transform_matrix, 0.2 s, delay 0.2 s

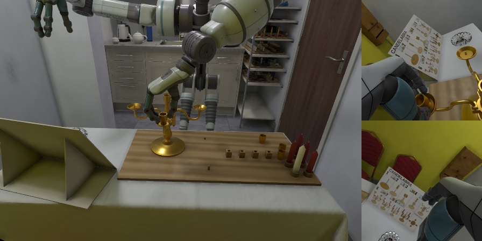R 604 -509 486, 0 0 -100, 100 0 0, 119, tips 21 -14 152, 30 130 154, 6 130 155. L 754 -67 237, -4 1 -100, -47 88 3, 30, tips 21 -33 153, 34 -83 154, 9 -84 154. Base. Camera 1419 97 565, -88 -14 -46, -16 99 1
right matrix: -0.001 1.000 -0.003 0.604 1.000 0.001 -0.001 -0.509 -0.001 -0.003 -1.000 0.486; gripper: 0.119; thumb: 0.021 -0.014 0.152; index: 0.030 0.130 0.154; middle: 0.006 0.130 0.155
left matrix: -0.880 -0.473 -0.044 0.754 -0.474 0.881 0.007 -0.067 0.036 0.027 -0.999 0.237; gripper: 0.030; thumb: 0.021 -0.033 0.153; index: 0.034 -0.083 0.154; middle: 0.009 -0.084 0.154
base: 0.000 0.000 0.000

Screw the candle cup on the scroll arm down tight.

right matrix: -0.001 1.000 -0.002 0.604 1.000 0.001 0.000 -0.509 0.000 -0.002 -1.000 0.486
left matrix: -0.762 -0.646 -0.034 0.753 -0.647 0.763 0.000 -0.066 0.026 0.022 -0.999 0.239; thumb: 0.020 -0.032 0.153; index: 0.033 -0.082 0.154
